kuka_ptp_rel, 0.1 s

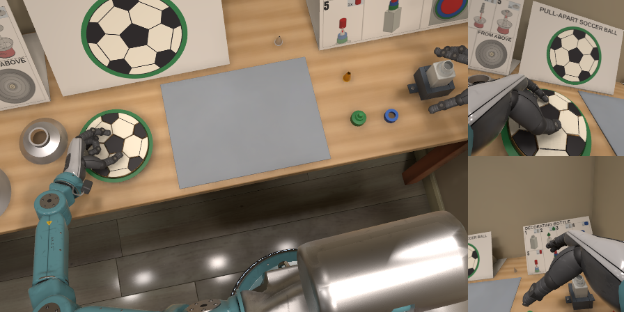R joints -3 41 29 137 65 -64 55, 437 -297 271, 36 72 -59, 92 -36 13, 96, tips 15 -12 123, 21 106 124, 4 106 125. L joints 25 64 -43 72 -25 26 149, 523 397 35, 24 -78 -58, -95 -30 0, 30, tips 16 -15 124, 15 -77 125, 6 -44 66. Torso joints 312. Base. Camera 106 194 1352, 24 -5 -97, -22 -98 0

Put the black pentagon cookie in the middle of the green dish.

L: GRIP(31.9)
L: SET_thumb({thumb_x -0.2, thumb_y -1.7, thumb_z 0.0})
L: SET_index({index_x -0.9, index_y -0.3, index_z 0.0})
